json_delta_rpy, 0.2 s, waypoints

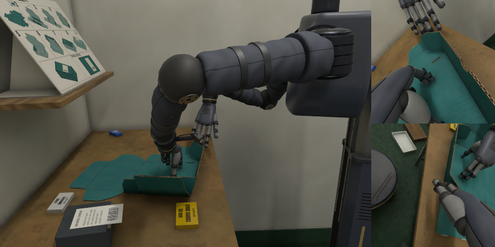R 404 -162 65, -4 -30 -95, 14 94 -30, 30, tips 56 104 74, 27 144 97, 4 154 102, -17 145 98, -40 123 85. L 481 89 16, 1 -1 -100, -18 98 -2, 88, tips 15 5 124, 23 -99 125, 6 -98 125, -10 -40 66, -21 -39 60. Base. Camera 174 928 487, 29 -91 -31, -96 -29 -4

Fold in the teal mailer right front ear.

{"right": {"position": {"x": 18.7, "y": 8.5, "z": 7.6}, "rotation": {"roll": -1.3, "pitch": 0.1, "yaw": 2.3}, "index": {"index_x": 0.1, "index_y": 0.0, "index_z": 0.1}, "middle": {"middle_x": 0.0, "middle_y": -0.8, "middle_z": 0.6}, "ring": {"ring_x": -1.5, "ring_y": -0.6, "ring_z": -0.4}, "little": {"little_x": 0.1, "little_y": -0.1, "little_z": 0.2}}, "left": {"position": {"x": -0.9, "y": 5.9, "z": -15.7}, "rotation": {"roll": -0.6, "pitch": 0.3, "yaw": -0.4}, "grip": 0.95, "thumb": {"thumb_x": -5.2, "thumb_y": 2.4, "thumb_z": -0.9}, "index": {"index_x": -0.1, "index_y": -0.1, "index_z": 0.0}, "middle": {"middle_x": -0.9, "middle_y": -1.3, "middle_z": 1.1}, "ring": {"ring_x": 0.0, "ring_y": 0.0, "ring_z": 0.1}, "little": {"little_x": -0.1, "little_y": 0.0, "little_z": 0.0}}}
